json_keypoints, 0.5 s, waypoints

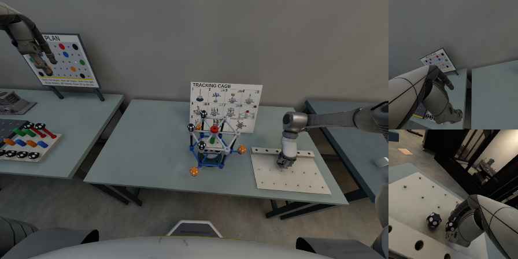R 488 -460 813, 0 0 -100, -99 14 0, 25, tips 15 32 134, 26 72 136, 6 74 135, -11 43 70. L 503 417 1312, 0 0 -100, -87 -49 0, 35, tips 13 -16 134, 16 -87 136, 7 -47 80, -11 -43 71. Base. Camera 132 2 1486, 64 2 -77, 3 -100 0
{"right": {"points": [487.4, -459.9, 933.2, 510.5, -463.1, 813.4, 465.5, -456.9, 813.1], "thumb": [15.5, 31.8, 134.1], "index": [25.8, 72.4, 135.5], "middle": [6.4, 74.3, 135.3], "ring": [-10.9, 43.3, 69.8]}, "left": {"points": [502.7, 416.7, 1432.1, 479.0, 403.4, 1312.1, 526.7, 430.4, 1312.2], "thumb": [12.9, -15.6, 133.7], "index": [15.8, -86.6, 135.5], "middle": [6.9, -46.7, 79.8], "ring": [-11.1, -43.4, 71.0]}, "base": [0.0, 0.0, 0.000]}

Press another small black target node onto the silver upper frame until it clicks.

{"right": {"points": [491.2, -450.2, 963.8, 506.4, -451.7, 843.9, 476.8, -448.7, 843.8], "thumb": [16.5, 44.4, 130.9], "index": [24.8, 65.3, 133.4], "middle": [6.4, 67.9, 133.2], "ring": [-10.8, 43.8, 64.0]}, "left": {"points": [502.6, 416.5, 1432.3, 478.9, 403.0, 1312.2, 526.7, 430.1, 1312.3], "thumb": [13.0, -15.3, 133.7], "index": [16.3, -87.0, 135.5], "middle": [6.9, -46.8, 79.7], "ring": [-11.1, -43.6, 70.7]}, "base": [0.0, 0.2, 0.000]}
